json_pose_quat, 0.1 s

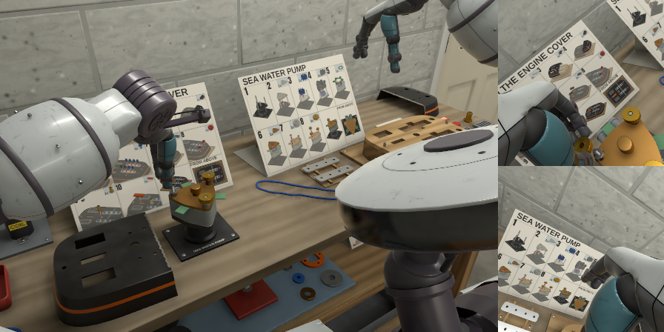R 751 -379 344, 0 0 -100, 100 0 0, 119, tips 21 -12 152, 30 128 154, 6 128 154. L 697 195 172, 4 -1 -100, -99 12 -4, 20, tips 22 -36 153, 34 -78 154, 9 -76 154. Camera -56 305 632, 80 -33 -51, -39 -92 -2
{"right": {"position": [0.751, -0.379, 0.344], "rotation": [0.001, 0.706, 0.708, 0.001], "gripper": 0.119, "thumb": [0.021, -0.012, 0.152], "index": [0.030, 0.128, 0.154], "middle": [0.006, 0.128, 0.154]}, "left": {"position": [0.697, 0.195, 0.172], "rotation": [0.013, -0.664, 0.748, -0.015], "gripper": 0.020, "thumb": [0.022, -0.036, 0.153], "index": [0.034, -0.078, 0.154], "middle": [0.009, -0.076, 0.154]}}

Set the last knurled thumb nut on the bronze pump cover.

{"right": {"thumb": [0.022, -0.012, 0.152], "index": [0.030, 0.128, 0.155]}, "left": {"position": [0.695, 0.191, 0.171], "gripper": 0.005, "thumb": [0.023, -0.051, 0.149], "index": [0.032, -0.070, 0.152], "middle": [0.008, -0.070, 0.151]}}
